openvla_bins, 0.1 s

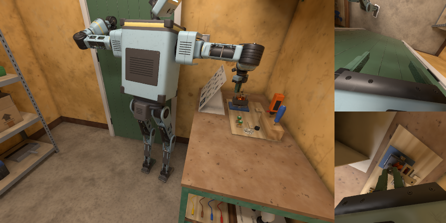R 521 -155 1146, 1 84 54, 86 -28 43, 16. L -466 -577 1385, -1 85 53, -98 -11 16, 110. Base. Camera 602, 1 -85 -52

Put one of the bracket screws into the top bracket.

128 128 128 128 128 128 53 128 128 128 128 128 128 255 128 128 128
